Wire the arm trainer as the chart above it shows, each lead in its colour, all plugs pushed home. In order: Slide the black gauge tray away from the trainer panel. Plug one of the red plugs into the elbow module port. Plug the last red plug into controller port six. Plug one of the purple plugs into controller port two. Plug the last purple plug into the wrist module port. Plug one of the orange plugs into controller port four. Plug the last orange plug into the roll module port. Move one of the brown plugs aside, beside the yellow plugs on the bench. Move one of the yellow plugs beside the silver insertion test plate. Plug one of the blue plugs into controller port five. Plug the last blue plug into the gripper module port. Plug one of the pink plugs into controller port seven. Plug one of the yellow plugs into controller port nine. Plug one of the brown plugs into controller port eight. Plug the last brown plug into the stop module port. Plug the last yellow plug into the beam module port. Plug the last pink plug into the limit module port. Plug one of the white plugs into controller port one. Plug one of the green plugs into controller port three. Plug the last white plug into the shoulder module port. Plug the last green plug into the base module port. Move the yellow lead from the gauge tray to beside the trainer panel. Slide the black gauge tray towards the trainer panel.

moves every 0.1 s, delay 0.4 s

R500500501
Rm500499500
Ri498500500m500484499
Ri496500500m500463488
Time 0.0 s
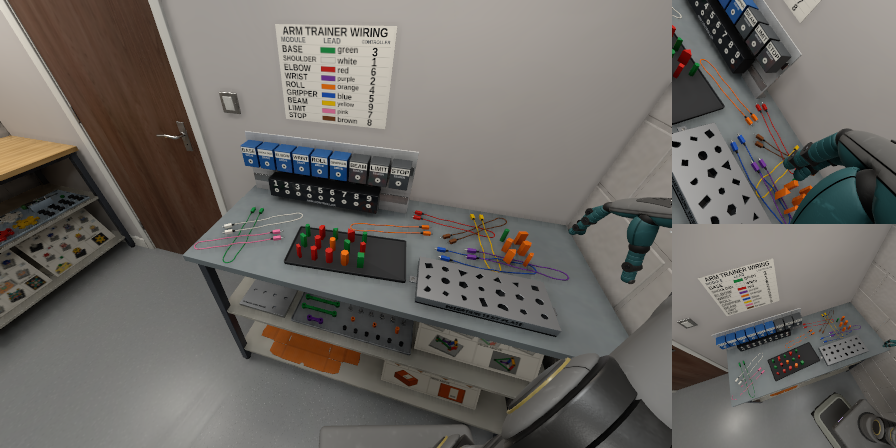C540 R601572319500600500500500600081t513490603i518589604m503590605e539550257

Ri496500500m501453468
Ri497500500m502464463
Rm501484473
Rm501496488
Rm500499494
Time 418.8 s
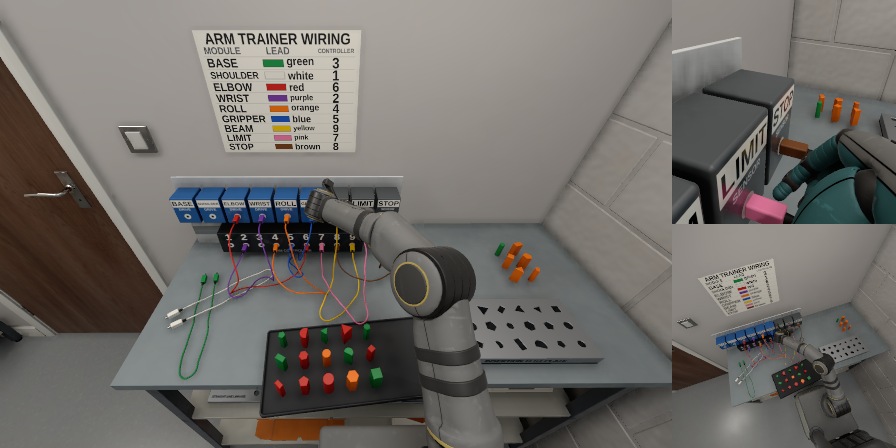C540 R520622402504577563600500494014t513521605i513558605m505537561e533573306

R497468473498493500500
R491464460496487500500
R481470448493480500500
R470482442489476499500
R458498443486475498500
R450510448484477496500
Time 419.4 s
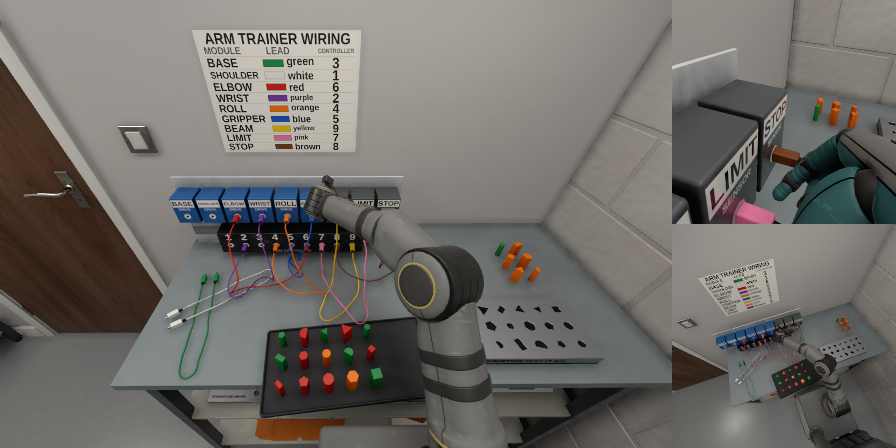C540 R520617399502578563600500497013t513521605i513558605m505537562e534569303

R444520454483479495500
R443526458483480494500
R446535461483481493500
R452543463484482493500
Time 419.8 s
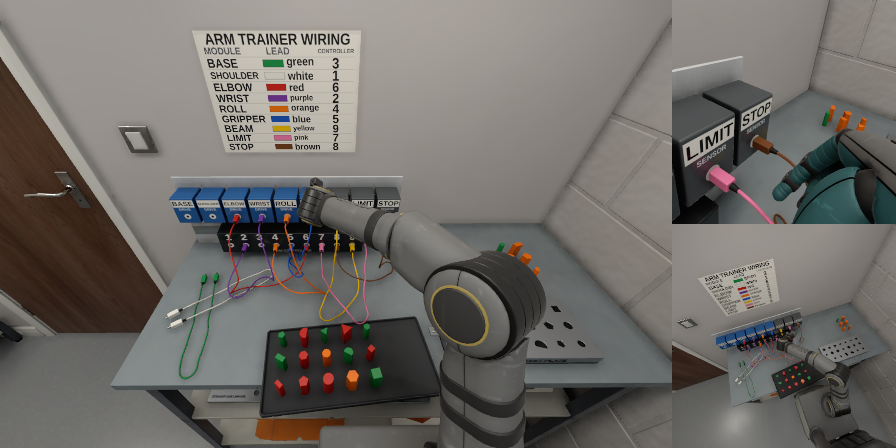C540 R511610382489583554598500521013t513521605i513558605m505537562e536557287

R462555468487484493500
R472563473489486494500e489516526
R482566480492489495500e489519528
R488564485494492497500
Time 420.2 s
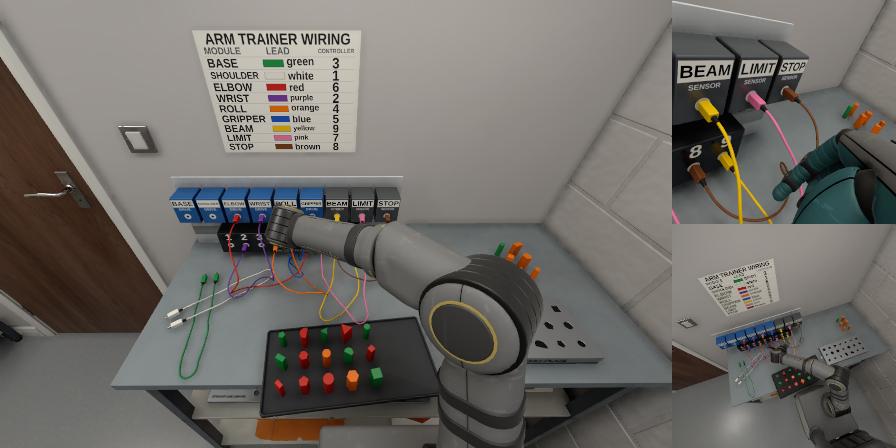C540 R492618367484592535590500543013t513521605i513558605m505537562e534557285

R493553490496495498500
R497540494497497499500
R499524497
hold
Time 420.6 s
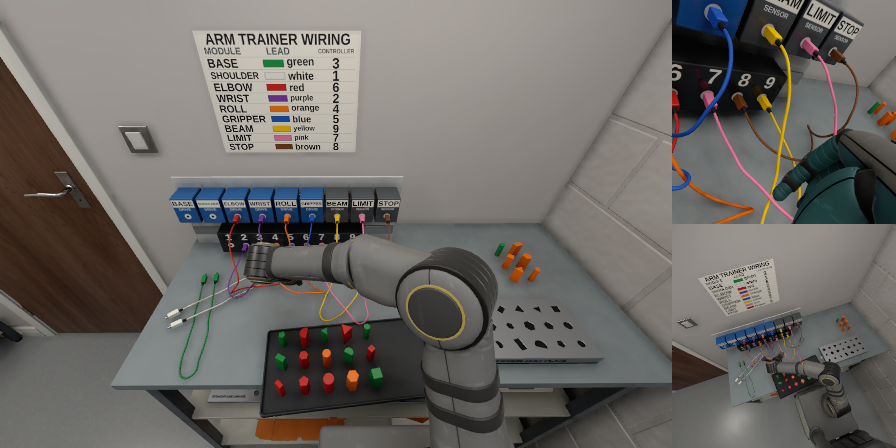C540 R482637357487597519582500557013t513521605i513558605m505537562e530562293

hold
hold
hold
R501507500t500505500i500495500
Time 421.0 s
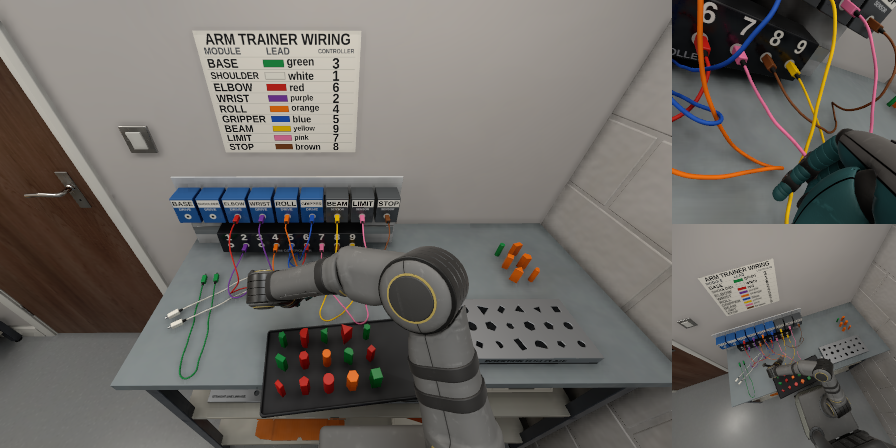C540 R479653354488598515579500561013t513521605i513558605m505537562e527567300

R501515500
R501523500t500505500i500495500
R502525500500499500500t499505500i500495500
R509522500t499504500i500495500
R518517501500497499500t499504500i500495500
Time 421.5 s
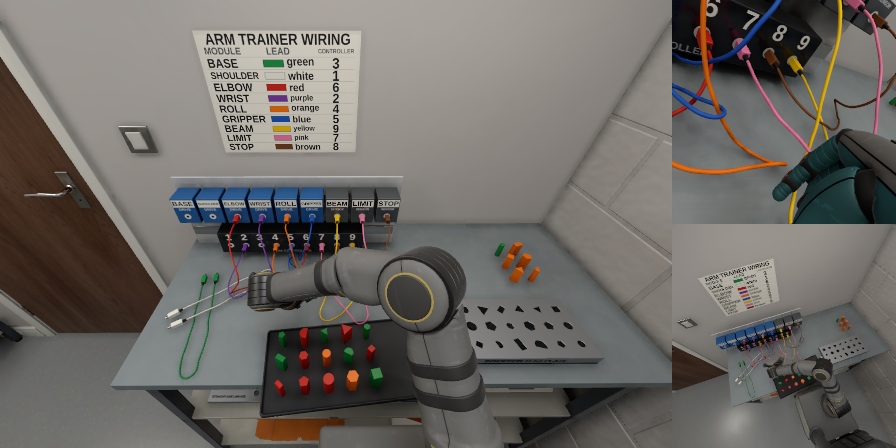C540 R479654354488598515579501561012t513522605i513557605m505537562e527567300

R528510502499496499500t500506498i501493498
R535504503499495499500t500502500i500498500
R538501503499495499500
R539500504499495499500
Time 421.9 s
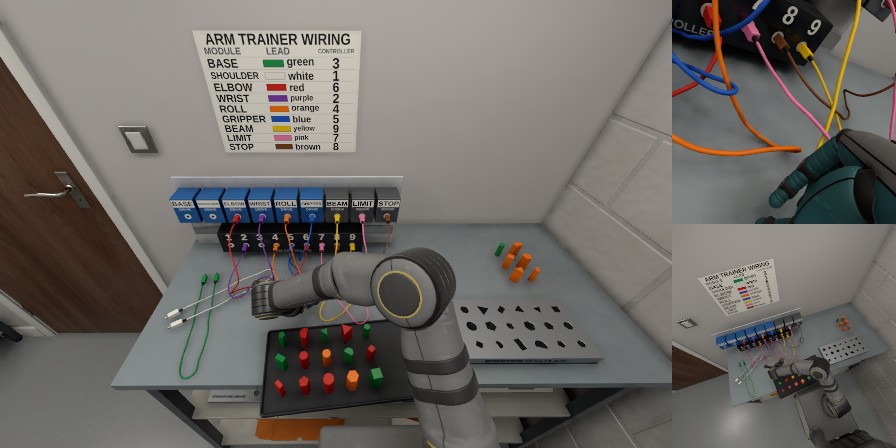C540 R481662354488598514579500562002t513529605i513550606m505537562e526570303

R540500505499495499500
R540499506499495499500
R539499508499496499500
R539499509499496499500
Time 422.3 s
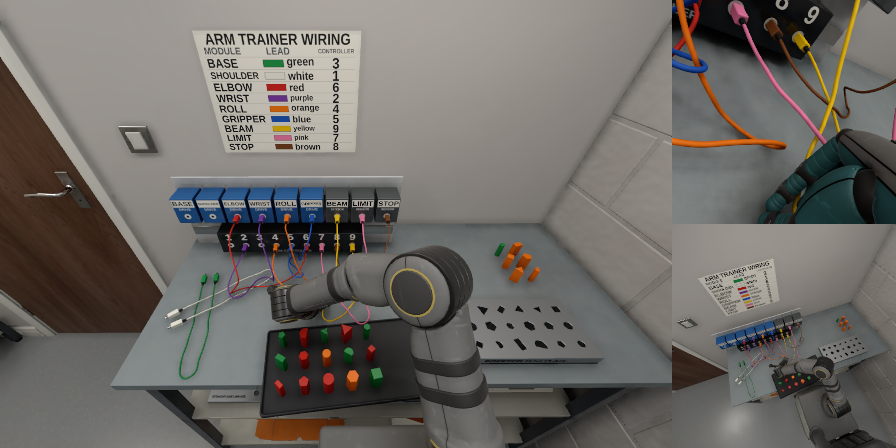C540 R491664354489598513575500566000t512531604i513547606m505537562e531567300

R538500512499496499500
R537500513499495499500
R536499516499495499500
R536499517499495499500
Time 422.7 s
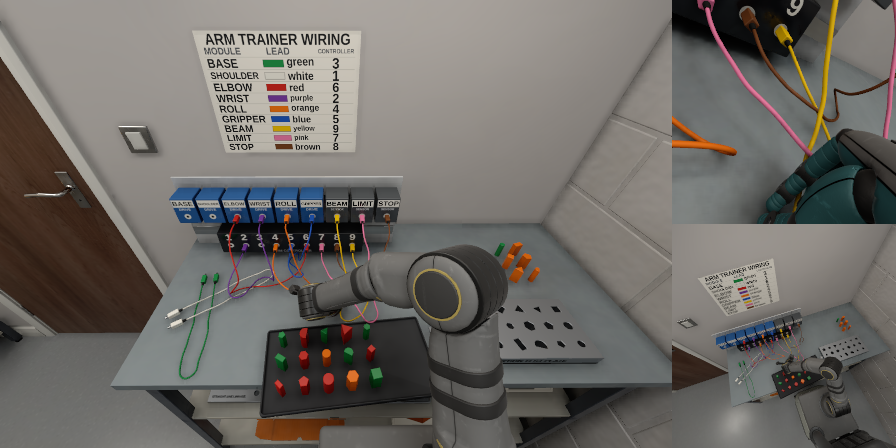C540 R504664356489599511571500570000t512531605i513547606m505537562e537563296

R536499518499496500500
R536500519499496500500
R535500519500496499500
R535500519500496499500
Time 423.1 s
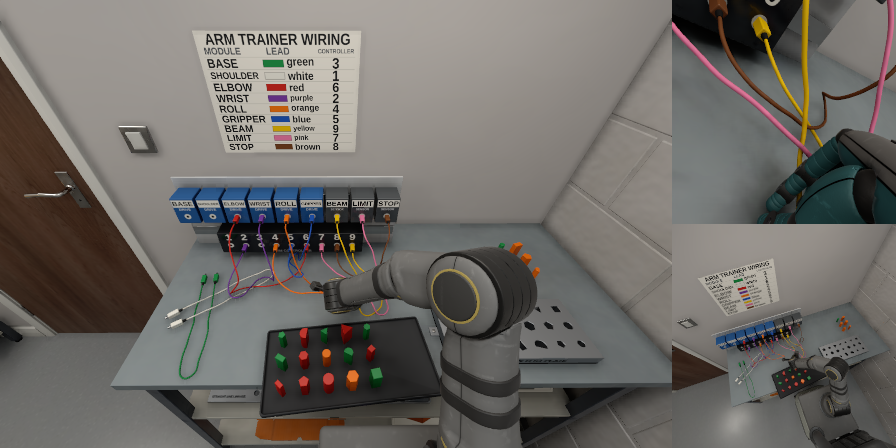C540 R516664360490599509567500574000t512531605i513547606m505537562e541561294

R535499519500496499500
R535500520499496499500
R534500520
R534500521499497499500i500501500
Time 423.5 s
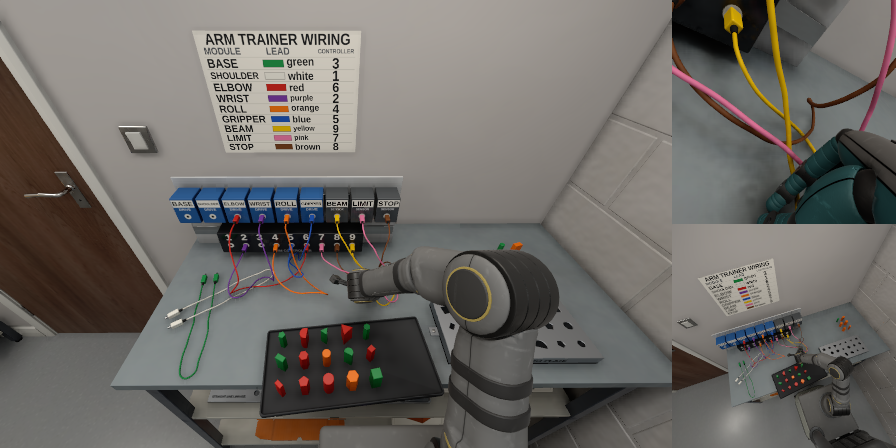C540 R527664366490599508564500577000t512531605i513547606m505537562e545562294

R533499522500497500500
R532500522500496499500e518509506
R530500521
R526499519500497499500
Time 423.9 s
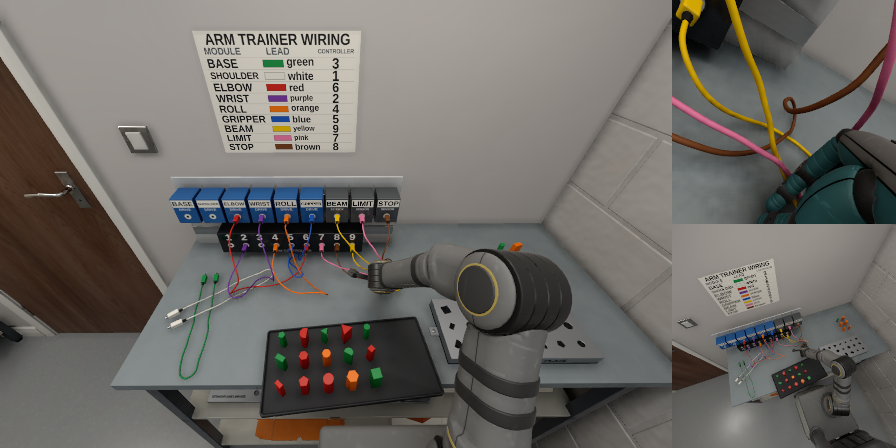C540 R538664372491599507561500579000t512531605i513547606m505537562e550563295

R518495513500498500500
R508490507500498500500
R497482499
R489476493
